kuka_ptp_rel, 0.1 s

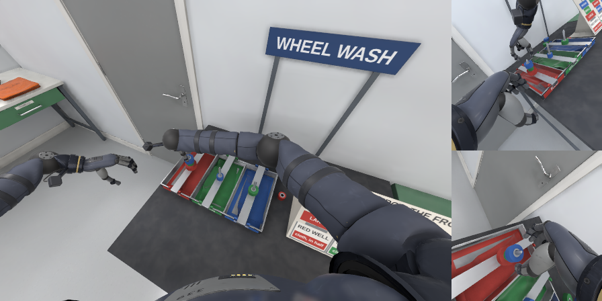R joints 70 -5 -90 65 33 -77 74, 603 104 157, 1 -10 -99, 100 2 1, 62, tips 15 8 124, 24 85 125, 6 85 125, -10 40 66, -22 39 59. L joints 42 64 -55 75 130 -64 -70, 504 343 167, -10 -34 -93, -50 83 -25, 60, tips 15 -9 124, 21 -84 125, 4 -84 125, -13 -84 122, -27 -86 109. Torso joints 848. Base. Head -8 50. Camera 126 -11 715, 64 -9 -77, -14 -99 0

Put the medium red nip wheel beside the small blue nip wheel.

R: PTP_REL {A1 0.36, A2 0.59, A3 0.57, A4 0.46, A5 0.43, A6 -0.80, A7 0.07}
R: GRIP(61.7)
L: PTP_REL {A1 0.01, A2 0.00, A3 -0.01, A4 0.05, A5 -0.03, A6 0.03, A7 0.05}
L: GRIP(59.6)
